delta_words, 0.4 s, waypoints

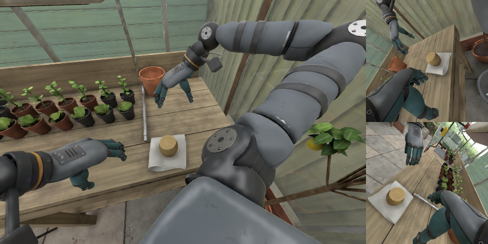R -28 298 345, 0 100 0, -98 0 -20, 96, tips 15 -12 123, 21 106 124, 4 106 125, -13 107 122, -27 103 103. L -203 333 111, -9 99 6, -59 0 -80, 77, tips 15 -1 124, 21 -93 125, 4 -93 125, -13 -94 122, -27 -94 107. Camera 466, 0 77 64, 100 0 0

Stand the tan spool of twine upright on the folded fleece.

done
